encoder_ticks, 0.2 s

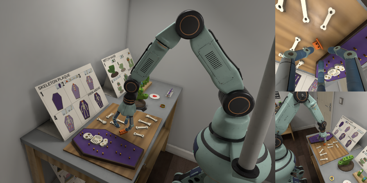R joints -10 30 115 -3 21 -79, 443 84 73, 9 2 -100, -3 100 2, 44, tips 0 -31 146, 26 15 146, -26 15 146. Torso joints 278. Base. Camera 152 803 695, 28 -84 -47, -92 -37 11
1934,2395,3356,2015,2292,1150,44,0,-31,146,26,15,146,-26,15,146,278,0,0,2048

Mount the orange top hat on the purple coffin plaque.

1946,2422,3317,2019,2360,1158,46,0,-32,147,28,16,147,-28,16,147,278,0,0,2048
